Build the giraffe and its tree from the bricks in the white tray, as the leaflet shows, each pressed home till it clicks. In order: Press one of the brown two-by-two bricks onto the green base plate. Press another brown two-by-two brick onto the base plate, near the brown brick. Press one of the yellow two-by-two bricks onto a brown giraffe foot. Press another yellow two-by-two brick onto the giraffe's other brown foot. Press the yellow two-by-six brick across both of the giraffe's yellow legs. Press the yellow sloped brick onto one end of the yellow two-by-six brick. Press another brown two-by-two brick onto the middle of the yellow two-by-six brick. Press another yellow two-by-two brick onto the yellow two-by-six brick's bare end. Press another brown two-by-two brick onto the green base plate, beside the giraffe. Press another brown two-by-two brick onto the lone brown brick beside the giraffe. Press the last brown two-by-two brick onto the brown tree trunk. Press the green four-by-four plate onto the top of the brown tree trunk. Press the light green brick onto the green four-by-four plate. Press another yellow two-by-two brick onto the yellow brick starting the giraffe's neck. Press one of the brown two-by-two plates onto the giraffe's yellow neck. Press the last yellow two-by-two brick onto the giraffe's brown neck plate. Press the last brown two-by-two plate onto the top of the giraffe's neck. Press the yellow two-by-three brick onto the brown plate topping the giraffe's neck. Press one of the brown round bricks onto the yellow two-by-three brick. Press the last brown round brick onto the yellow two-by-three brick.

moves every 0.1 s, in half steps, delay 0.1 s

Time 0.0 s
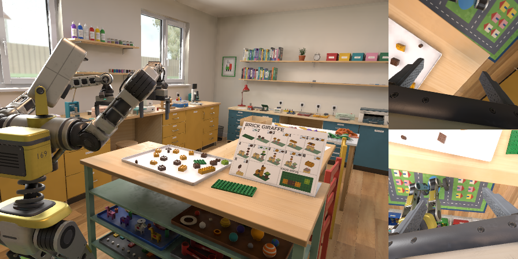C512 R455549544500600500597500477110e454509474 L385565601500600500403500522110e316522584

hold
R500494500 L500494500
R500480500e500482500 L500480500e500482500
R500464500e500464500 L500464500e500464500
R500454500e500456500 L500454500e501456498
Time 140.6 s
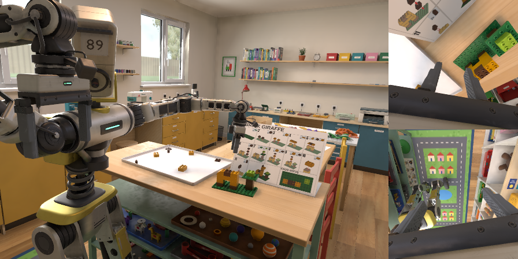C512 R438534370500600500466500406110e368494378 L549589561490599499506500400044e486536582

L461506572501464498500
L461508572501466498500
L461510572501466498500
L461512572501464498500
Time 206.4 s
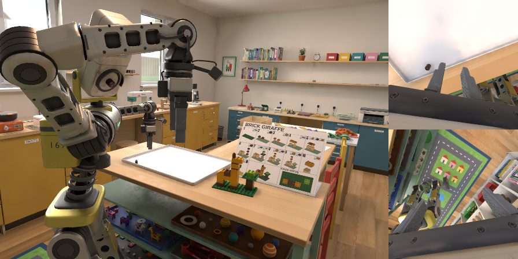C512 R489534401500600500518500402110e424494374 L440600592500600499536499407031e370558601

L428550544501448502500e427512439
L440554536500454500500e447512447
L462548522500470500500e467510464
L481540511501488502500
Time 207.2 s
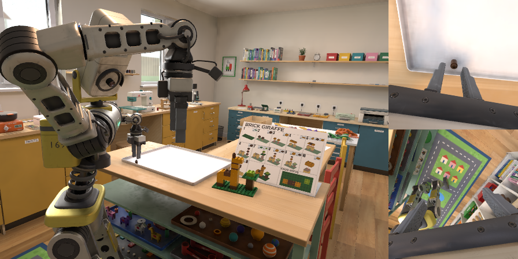C512 R489534401500600500518500402110e424494374 L422616602499600500573500432031e352560586

hold
L502510499
L502522496
L500528497
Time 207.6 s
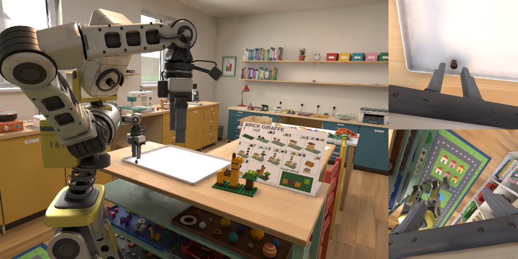C512 R489534401500600500518500402110e424494374 L422617602500600500573500432031e352560586

L502528499
L500522500e503506500
L500514500e502508499
L500508500
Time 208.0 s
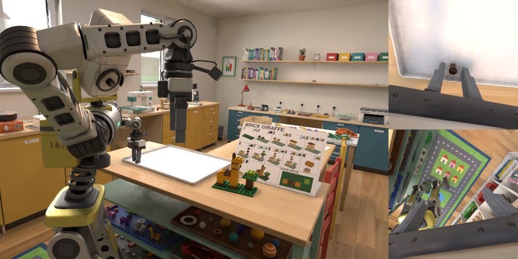C512 R489534401500600500518500402110e424494374 L422623602500600500573500432031e352560587

L500502500
hold
L500500500498500501468
hold
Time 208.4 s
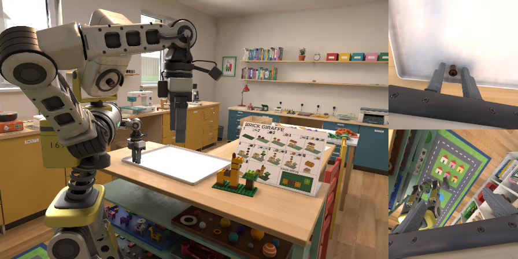C512 R489534401500600500518500402110e424494374 L422624602500600500573500432027e352561587

L500500500
hold
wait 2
L500476500
L505450497
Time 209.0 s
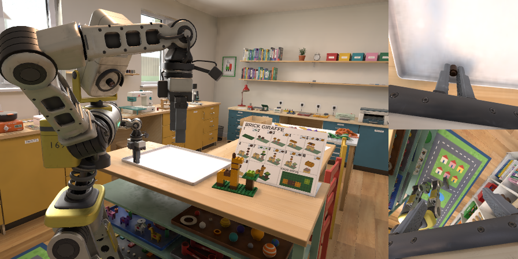C512 R489534401500600500518500402110e424494374 L422624602500600500573500432014e352561587

L527434486500498500500e516500518
L552432473e542502541
L571442461500496500500
L583456455500494500500
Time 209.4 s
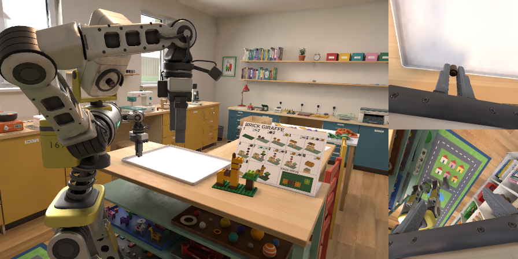C512 R489534401500600500518500402110e424494374 L430609598500600500574500433014e360559595

L588466451500494500500
L588472451500494500500
L588472451499494498500
L588472451497494500500
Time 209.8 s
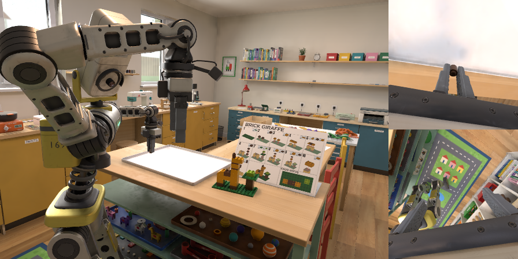C512 R489534401500600500518500402110e424494374 L447603589499600501577501436014e377553606

L588472451499492498500
L588472451499492498500
L590472450499494498500
L590472450500494500500e612448491
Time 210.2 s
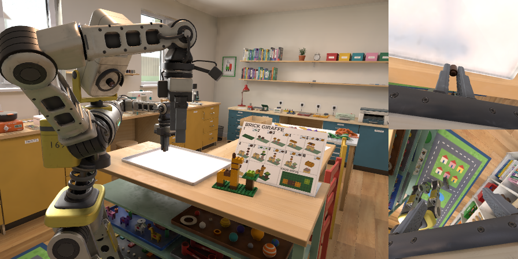C512 R489534401500600500518500402110e424494374 L466596578500600500580500440014e403543612

L588472451500494500500
L589472453499494498500
L588474451499494498500
L588474451500494500500
